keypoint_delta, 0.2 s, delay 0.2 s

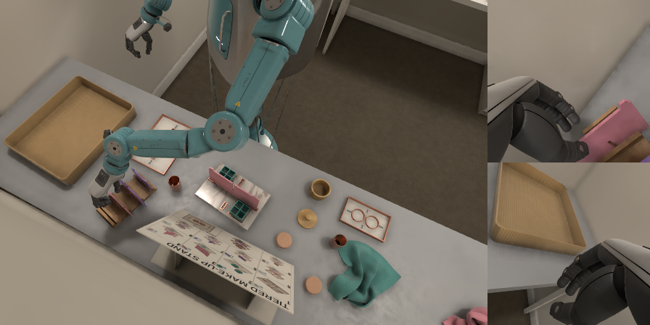R -338 856 879, 0 100 -1, -94 0 -33, 20, tips 15 30 124, 24 64 125, 7 64 125. L -351 872 309, 0 100 0, 64 0 77, 24, tips 15 -27 125, 24 -66 126, 6 -66 126. Base. Camera 1009, 5 90 44, 100 -6 0

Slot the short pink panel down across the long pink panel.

R500500500504500502496500499t500500500i500500500m500501500 L498497502497500496502500504i500500500m500500500 B500500500
